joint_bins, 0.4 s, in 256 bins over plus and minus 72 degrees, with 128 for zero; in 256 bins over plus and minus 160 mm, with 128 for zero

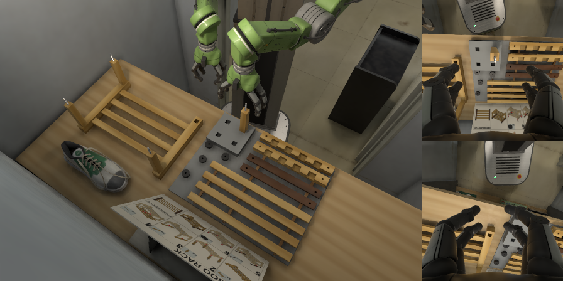R joints -17 -59 43 124 128 138 54, 221 -156 145, 0 0 -100, 0 100 0, 42, tips 18 -29 147, 18 29 147, -18 29 147, -18 -28 147. L joints -34 -33 85 66 105 164 33, 371 2 240, 1 1 -100, 28 96 1, 119, tips 18 68 147, 18 -67 147, -18 -67 147, -18 67 147. Torso joints 829. Base. Camera 953 109 1024, -46 -18 -87, -29 96 -4

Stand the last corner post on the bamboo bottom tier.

128 128 128 128 128 128 128 85 128 128 128 128 128 128 128 128 128 128 128 128 128 124 127 129 139 116 140 183 128 122 128 128 139 128 128 139 128 128 117 128 127 128 128 128
